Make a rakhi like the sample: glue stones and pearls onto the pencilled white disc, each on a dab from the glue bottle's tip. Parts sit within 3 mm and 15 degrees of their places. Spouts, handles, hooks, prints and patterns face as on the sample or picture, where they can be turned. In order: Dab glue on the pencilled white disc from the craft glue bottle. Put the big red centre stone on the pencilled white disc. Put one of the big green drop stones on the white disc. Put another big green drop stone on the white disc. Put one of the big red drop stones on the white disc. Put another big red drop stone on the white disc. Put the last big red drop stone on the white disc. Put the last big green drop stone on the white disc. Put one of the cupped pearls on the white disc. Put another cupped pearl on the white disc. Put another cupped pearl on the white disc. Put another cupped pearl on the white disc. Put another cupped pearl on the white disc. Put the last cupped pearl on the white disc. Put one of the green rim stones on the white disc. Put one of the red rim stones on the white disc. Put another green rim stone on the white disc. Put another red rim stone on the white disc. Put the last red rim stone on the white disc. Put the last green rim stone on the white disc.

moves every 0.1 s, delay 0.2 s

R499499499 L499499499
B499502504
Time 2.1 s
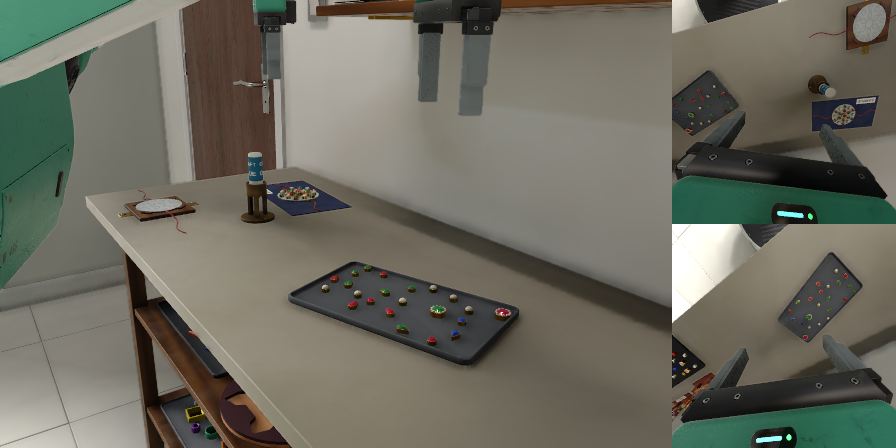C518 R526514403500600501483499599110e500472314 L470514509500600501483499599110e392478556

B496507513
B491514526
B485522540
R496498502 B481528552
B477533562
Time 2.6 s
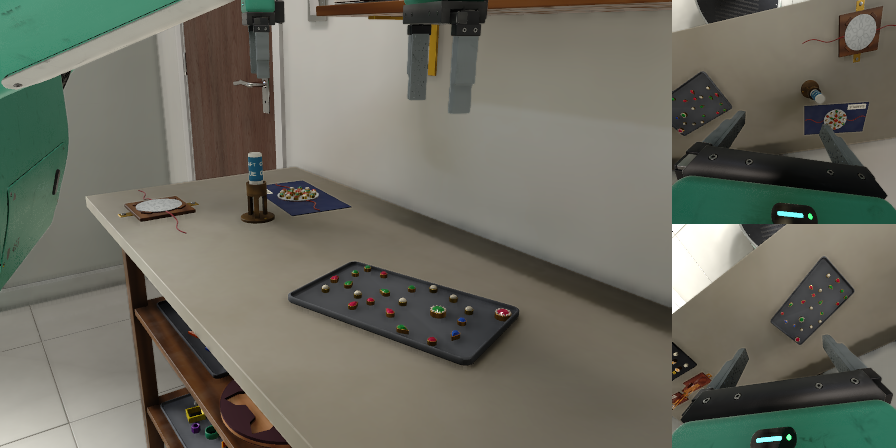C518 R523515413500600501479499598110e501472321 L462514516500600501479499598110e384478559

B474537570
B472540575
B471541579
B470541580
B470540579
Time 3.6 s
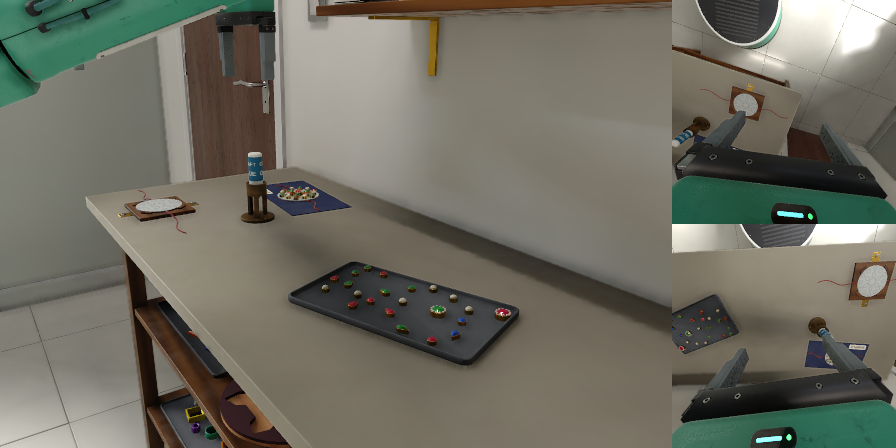C518 R458514505500600500434500575110e485472412 L354514567500600501434500575110e268478566

B493511522
hold
hold
hold
hold
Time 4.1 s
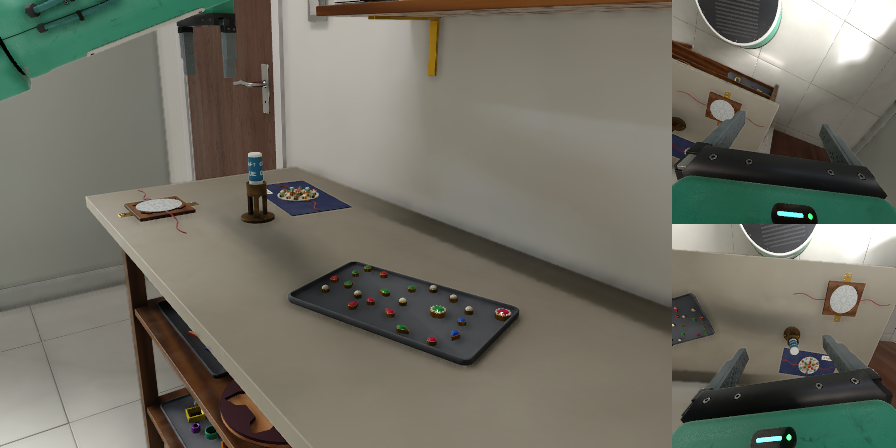C518 R442514518500600500427500569110e476472431 L333514569500600501428500569110e244478559

hold
hold
hold
hold
R503504502501505499460
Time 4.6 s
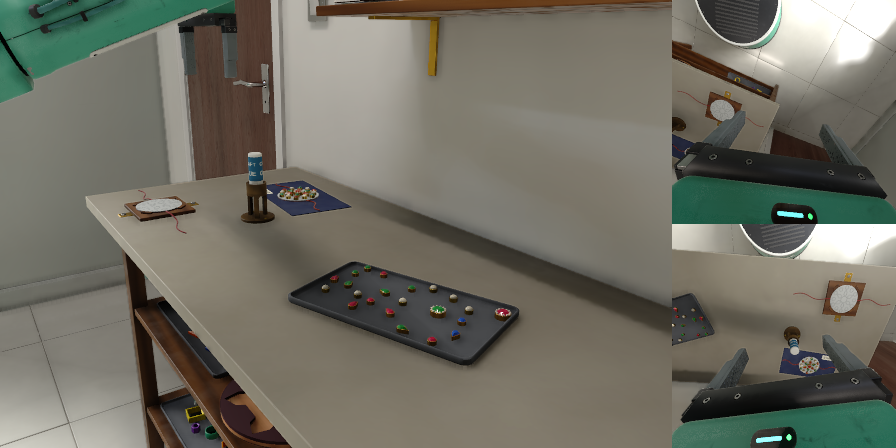C518 R443514518500600500428500569110e476472431 L334514569500600501428500569110e243478559

R506510507503510498460
R511521515503512497460
R516530522503512496460
R519537527503513496473
R520539528503513496500
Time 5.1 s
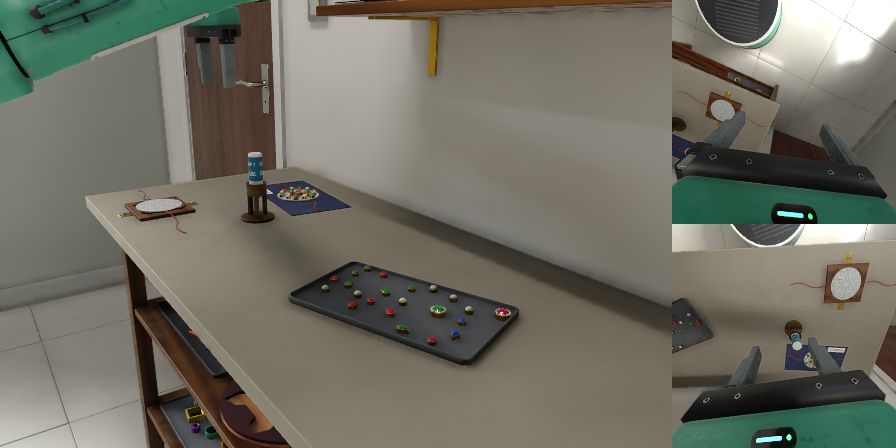C518 R445519521503600503436499577069e476473432 L334514569500600501428499569110e244478559

R520539527503512496500
R519537525503512496500
R516532520503512496500e493513518
R512526515502511496500
R508520509502510497500
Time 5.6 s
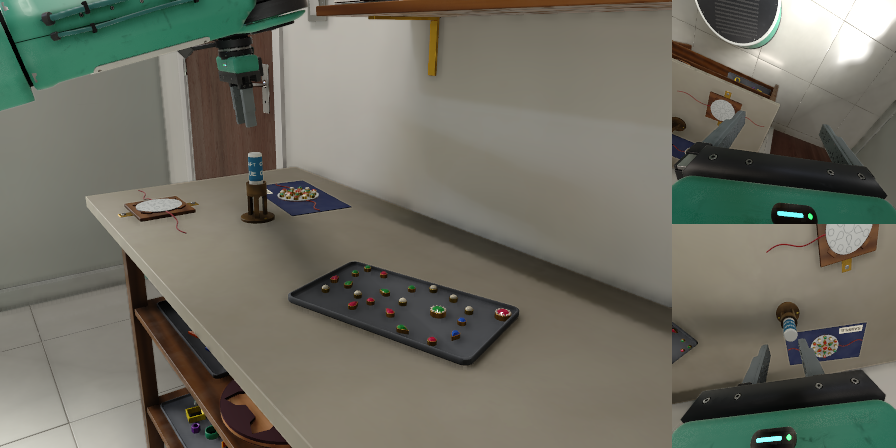C518 R456539535510599505455500589042e474482442 L334514569500600501428499569110e244478559

R505515505502509497500
R503507501502506498500
hold
hold
hold
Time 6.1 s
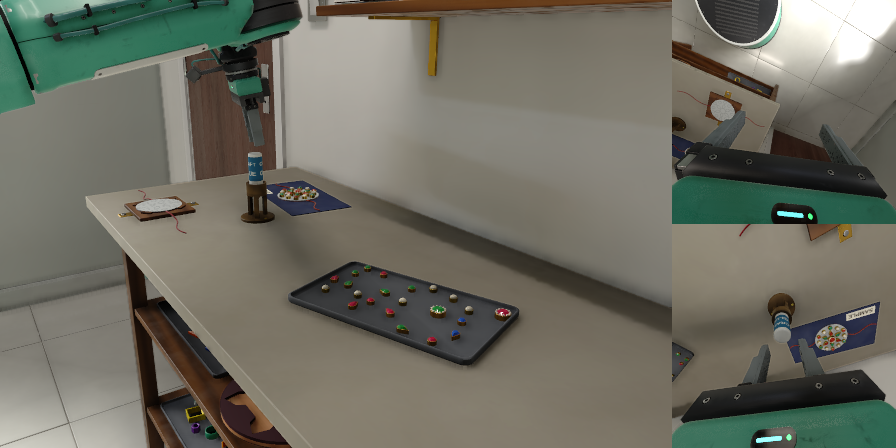C518 R460549540516598506471499596042e472486447 L334514569500600501428499569110e244478559

hold
hold
R500498498
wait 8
R499505498
R498511497
R499518497
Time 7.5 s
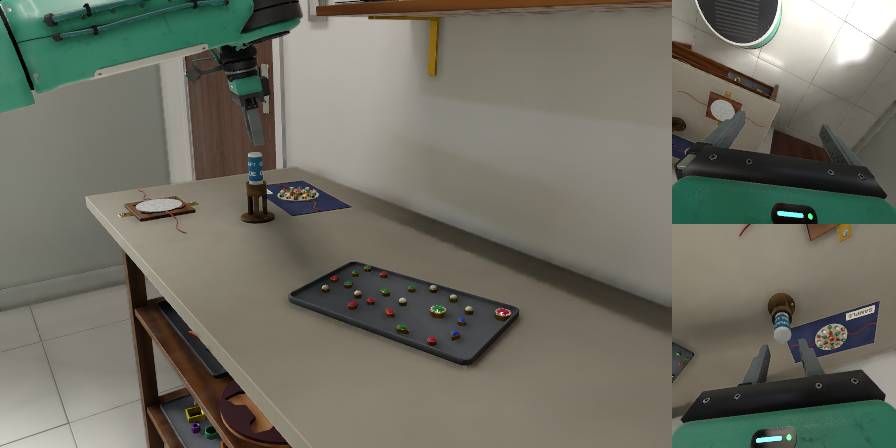C518 R460549540516598506470499596042e472486447 L334514569500600501428499569110e244478559

R500522498
R500525499
R499525499500500500500
R499520498
R500514498
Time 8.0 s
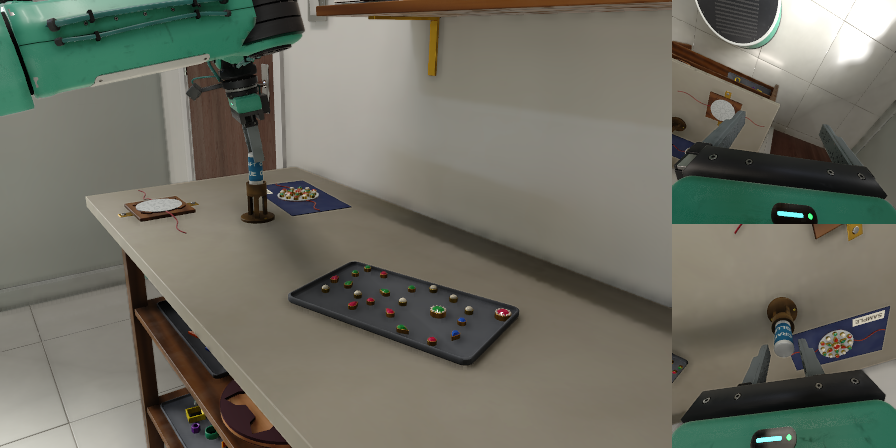C518 R460558540516598506470499596042e473490447 L334514569500600501428499569110e244478559

R500507498
R500502499
hold
R500499499500500500482
hold
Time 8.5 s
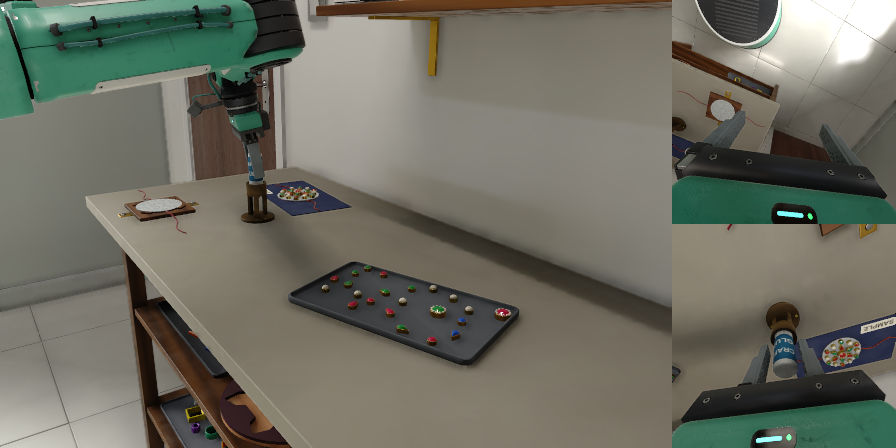C518 R459565540516598506471499596042e473494448 L334514569500600501428499569110e244478559

hold
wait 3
R500492498
R500484498
R500473499
R500467499
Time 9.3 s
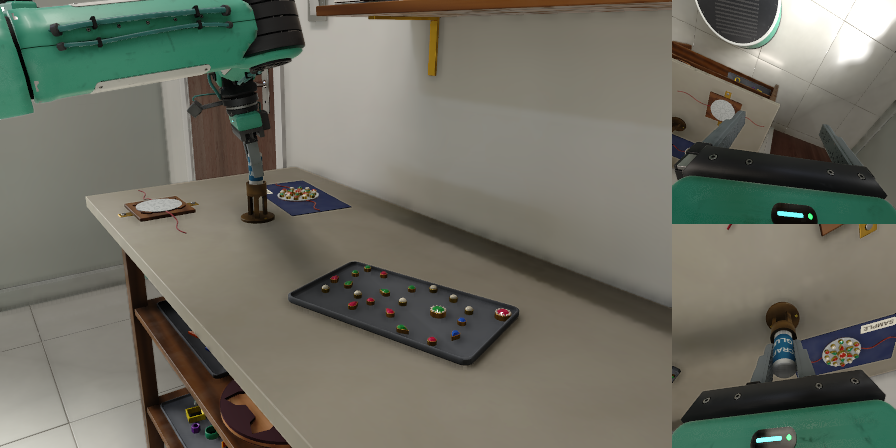C518 R459565540516598505470500596028e473494448 L334514569500600501428499569110e244478559

R499463499
R495463500
R483470503e490483509
R469480507
R456493510
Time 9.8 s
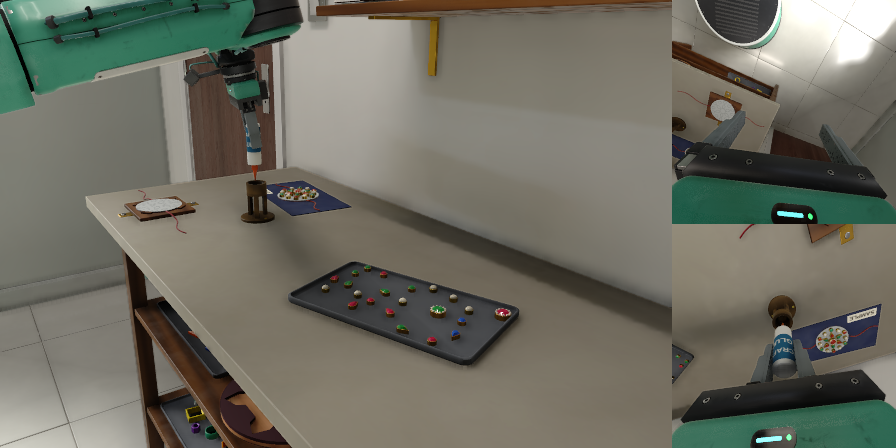C518 R459550540516599506470499596028e472486447 L334514569500600501428499569110e244478559

R450504512
R449512512
R451516511
R451518511
R451518511
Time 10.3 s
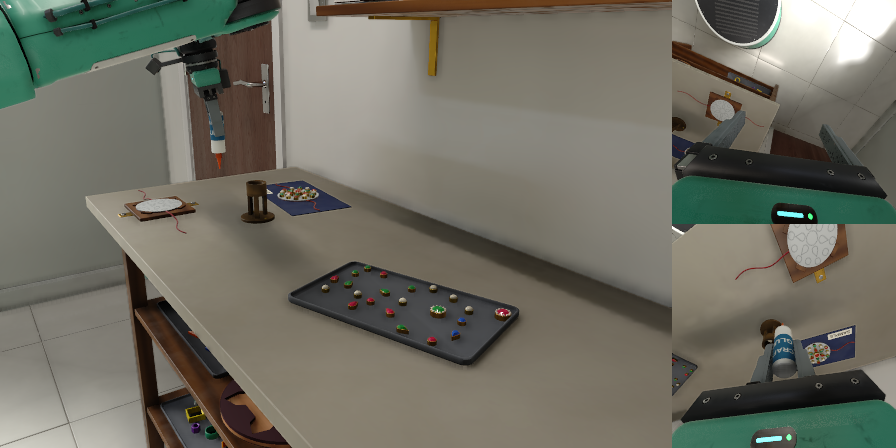C518 R440545546517598505470500596028e463483458 L334514569500600501428499569110e244478559

R451518512
R453518511
R460518509
R471518506
R483517503
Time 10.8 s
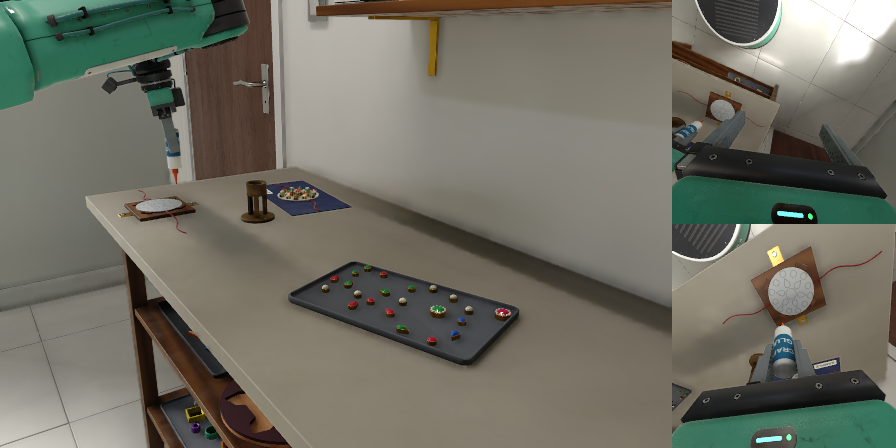C518 R415555553516599505471500596028e450488472 L334514569500600501428499569110e244478559

R491514501
R497508499
hold
hold
hold
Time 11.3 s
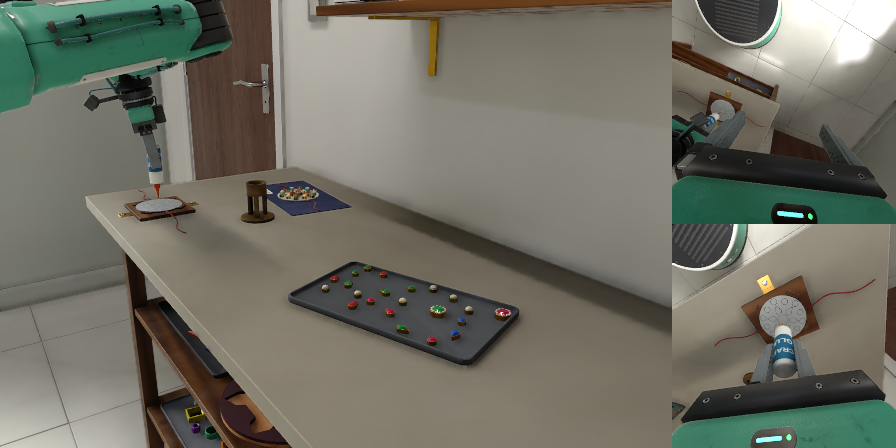C518 R403564556516599505471500596028e445493477 L334514569500600501428499569110e244478560

R500498499
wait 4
R500501499
R499504499
R499508499
R499508499e496502503
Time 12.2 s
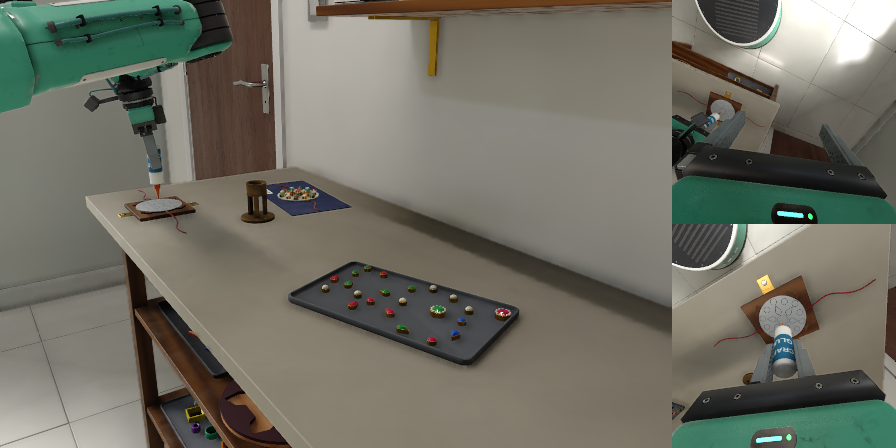C518 R403565556516599505471500596028e445493477 L334514569500600501428499569110e244478559

R500501499e497499502
R501492499
R509491504
R515496509
R513504507
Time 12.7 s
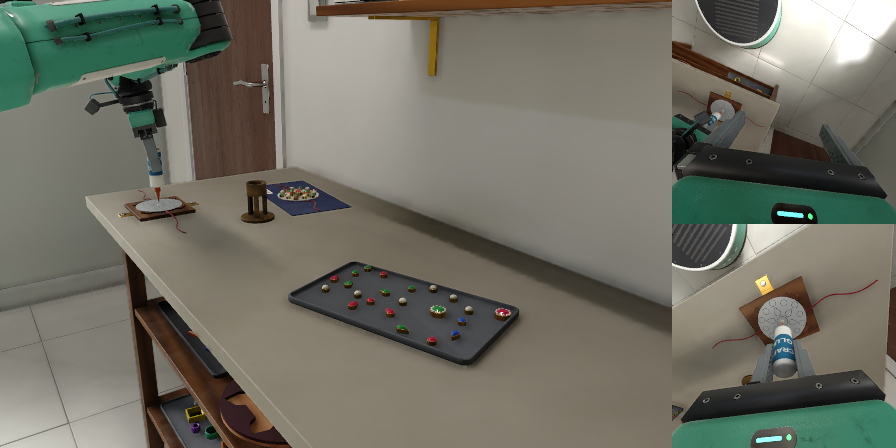C518 R403566557516599505470500596028e444493477 L334514569500600501428499569110e244478560

R505508502 L500499499
R501501499
R498492499
R490491503
R483497506
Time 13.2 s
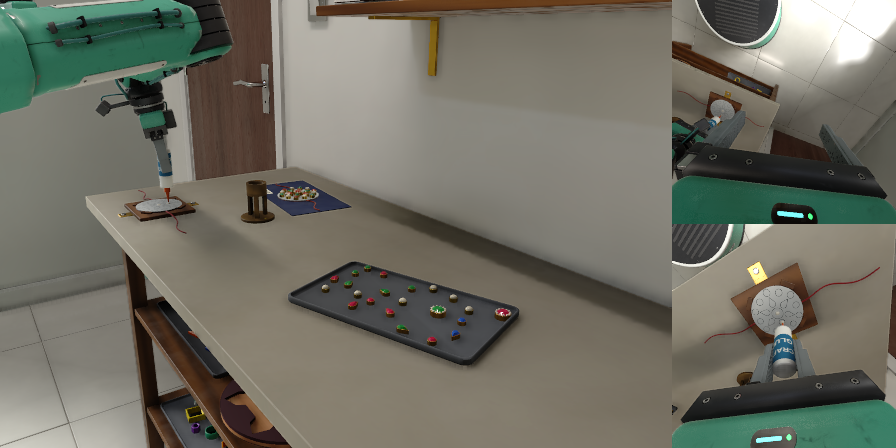C518 R408567559516599505471500596028e444494477 L334514569500600501428499569110e244478559

R486504505
R495507502
R500501499
R499493497
R492491492
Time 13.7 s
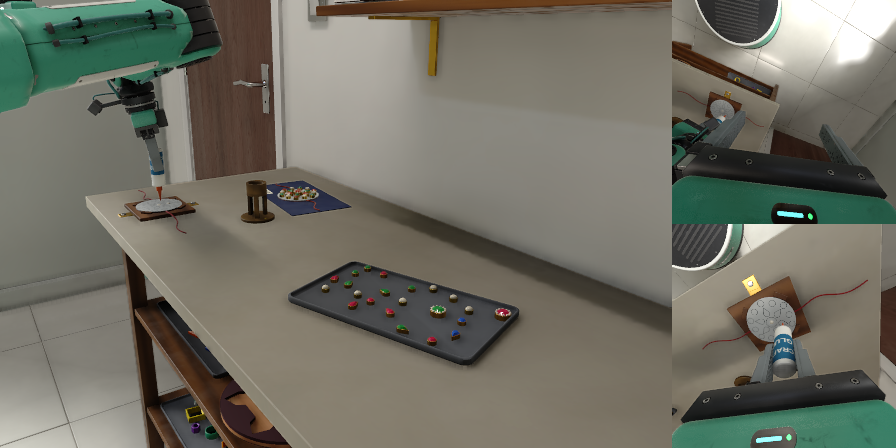C518 R403567562516599505470500596028e440495480 L334514569500600501428499569110e244478559

R485496488
R488503491
R494507496
R500502499
R501493497
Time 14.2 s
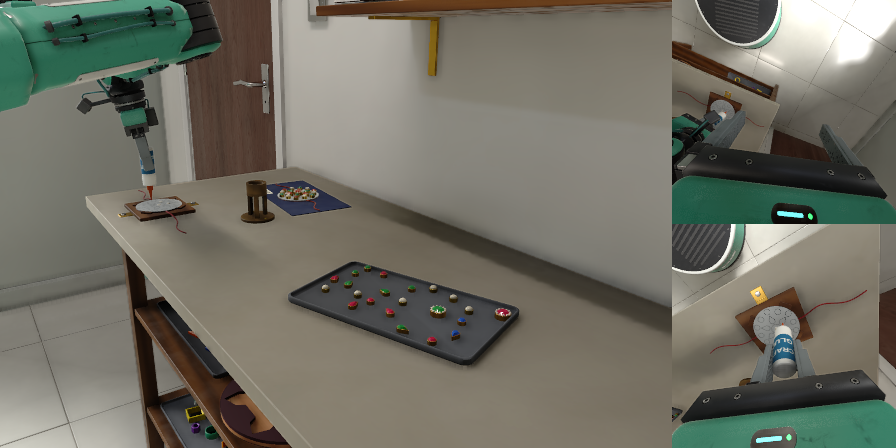C518 R398566559516598505470500596028e440494480 L334514569500600501428499569110e244478559

R501491488
R501496480
R501504483
R501507492
R499502498
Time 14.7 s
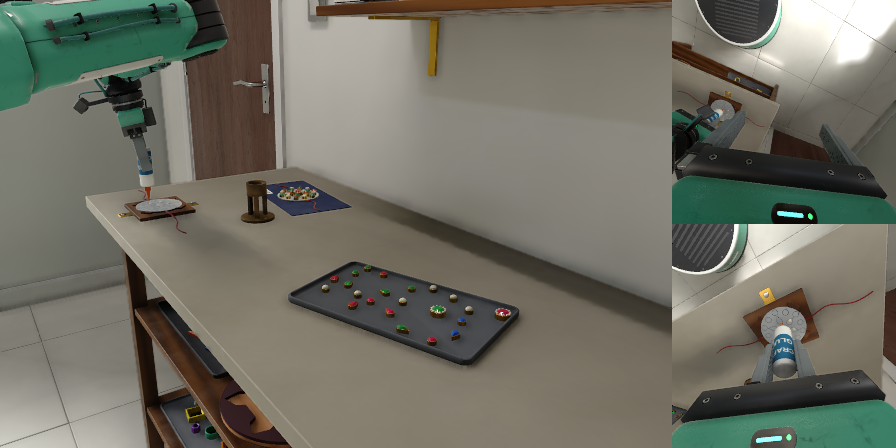C518 R398565554516598506470499596028e443492478 L334514569500600501428499569110e244478559

R501493499
R509492494
R517496490
R514504492
R506507496
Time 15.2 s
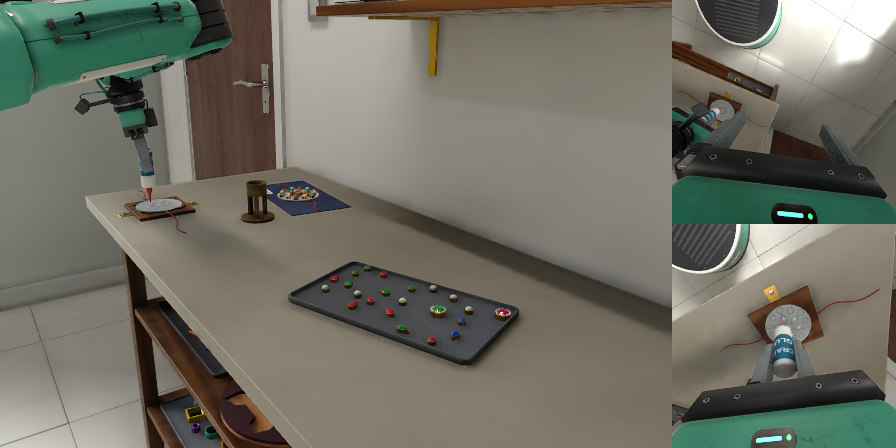C518 R401565552516598505470500596028e445492476 L334514569500600501428499569110e244478559

R500502498
R501493500
R508491504
R516496508
R513504507
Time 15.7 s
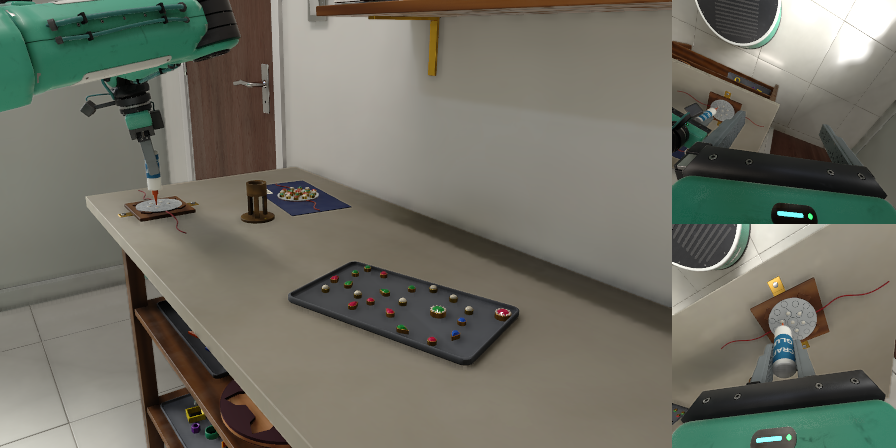C518 R404566551516599505470500596028e448492474 L334514569500600501428499569110e244478559

R505507503
R500501499
R500492498
R500491498
hold
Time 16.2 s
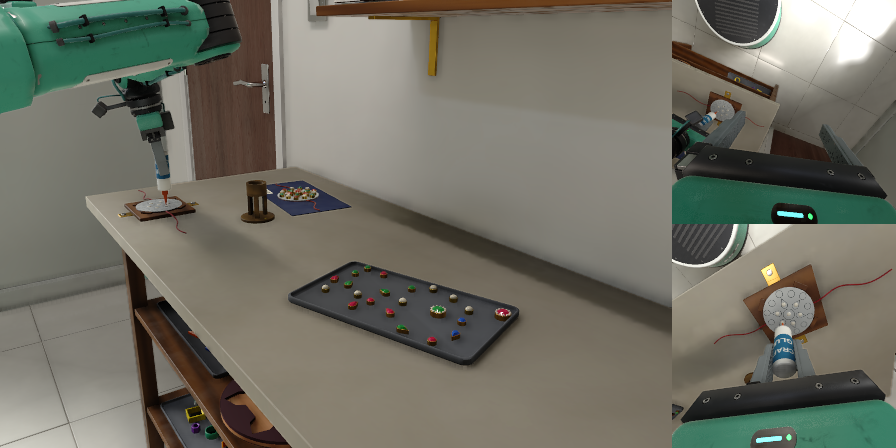C518 R408567554516599505470500596028e448494474 L334514569500600501428499569110e244478559

hold
hold
R509499505
R517500509
R514504507
R505507502
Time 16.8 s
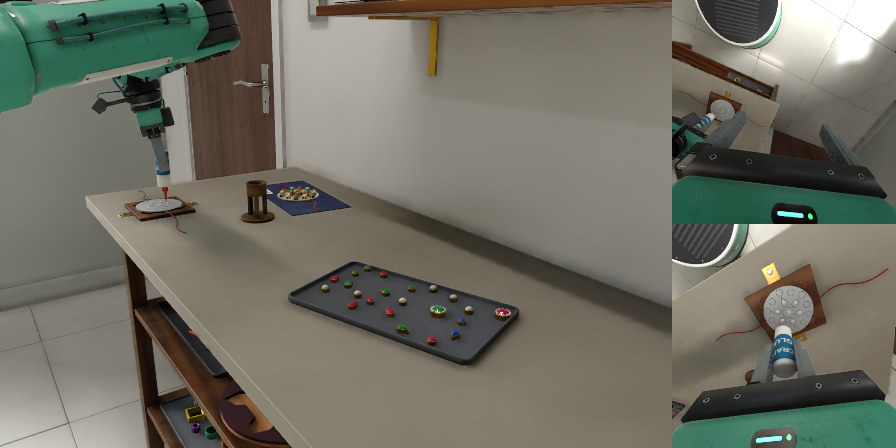C518 R409565555516599505470500596028e448493474 L334514569500600501428499569110e244478559

R500501499
R499493500
R499491508
R497496516
R497503513
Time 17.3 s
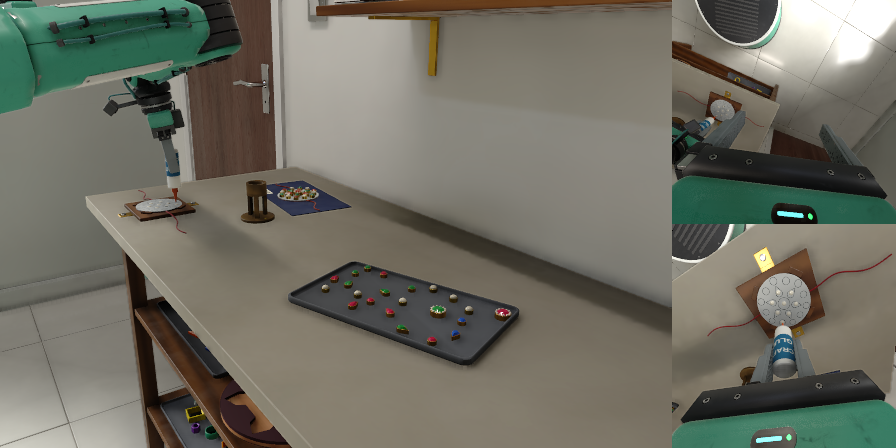C518 R412567557516599505470500596028e448494474 L334514569500600501428499569110e244478559

R498507505
R501501499
R499493499
R492491504
R484496508
